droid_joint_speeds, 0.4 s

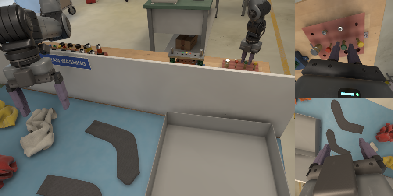R joints 25 -2 -1 92 -6 -103 7, 598 -221 386, 24 0 -97, 0 -100 0, 94. L joints -15 68 -44 56 -28 8 17, 118 676 71, 0 0 -100, 78 62 0, 28. Torso joints 785. Base. Camera 1017 15 727, -75 6 -66, 16 98 -9

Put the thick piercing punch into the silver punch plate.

[0.00, 0.00, 0.00, 0.00, 0.00, 0.00, 0.00, 0.00, 0.00, 0.00, 0.00, 0.00, 0.00, 0.00, 0.00, 1.00, 0.000, 0.000, 0.000, 0.000]
